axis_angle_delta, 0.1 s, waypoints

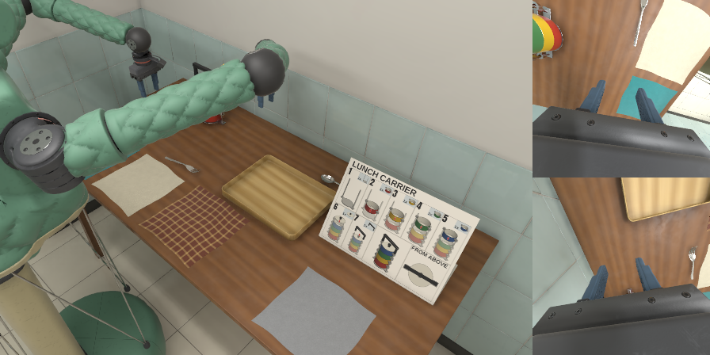R 916 -165 1029, -2 1 -100, -100 0 2, 50. L 630 192 1066, 0 0 -100, -100 -9 0, 55. Base. Camera -143 -1119 1931, 55 49 -68, 67 -75 -1

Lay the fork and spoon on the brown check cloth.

right position: 0.2 -4.2 -1.4; rotation: 0.71 -0.52 -0.48 0.6
left position: -0.3 -2.3 -2.0; rotation: -0.09 0.10 0.99 0.5
base: 0.0 0.0 0.0
